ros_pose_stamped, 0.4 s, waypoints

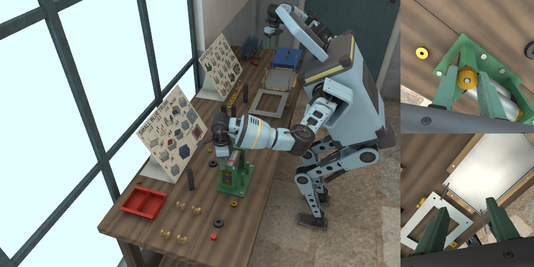R 432 -298 255, 0 0 -100, -57 -82 0, 50. L 429 672 149, 0 0 -100, 43 -90 0, 27. Base. Camera 90 1572 1083, 33 -71 -62, -92 -37 -7
right_pose: {position: {x: 0.4320, y: -0.2982, z: 0.2552}, orientation: {x: -0.955, y: 0.298, z: 0.001, w: 0.002}}
right_gripper: {position: 0.0497}
left_pose: {position: {x: 0.4286, y: 0.6724, z: 0.1493}, orientation: {x: 0.976, y: 0.219, z: 0.002, w: 0.001}}
left_gripper: {position: 0.0268}
base: {forward: 0.0000, left: 0.0000, turn_left: 0.000}

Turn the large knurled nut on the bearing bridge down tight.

right_pose: {position: {x: 0.4318, y: -0.2984, z: 0.2550}, orientation: {x: -0.955, y: 0.298, z: 0.001, w: 0.002}}
left_pose: {position: {x: 0.4284, y: 0.6719, z: 0.1487}, orientation: {x: 0.975, y: 0.221, z: 0.002, w: 0.001}}
left_gripper: {position: 0.0422}
base: {forward: -0.0002, left: 0.0004, turn_left: 0.000}
